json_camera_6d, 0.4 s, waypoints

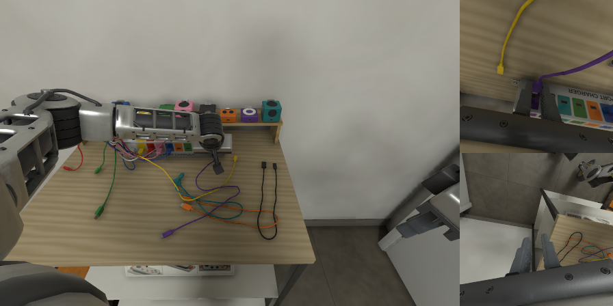R 300 120 331, -8 62 78, -90 30 -33, 19. L -52 2 679, -1 29 96, -100 0 -2, 15. Base. Head 25 42. Camera 505, 0 -74 -67
{"right": {"position": [0.300, 0.120, 0.331], "rotation": [0.435, 0.723, -0.536, -0.897, 0.296, -0.329], "gripper": 0.019}, "left": {"position": [-0.052, 0.002, 0.679], "rotation": [0.007, 0.957, -0.290, -1.000, 0.003, -0.015], "gripper": 0.015}, "base": [0.000, 0.000, 0.000], "head": [0.435, 0.734]}

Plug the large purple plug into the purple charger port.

{"right": {"position": [0.300, 0.120, 0.331], "rotation": [0.435, 0.723, -0.536, -0.897, 0.296, -0.329], "gripper": 0.019}, "left": {"position": [-0.052, -0.011, 0.689], "rotation": [0.008, 0.957, -0.290, -1.000, 0.004, -0.015], "gripper": 0.000}, "base": [0.000, 0.000, 0.000], "head": [0.434, 0.734]}
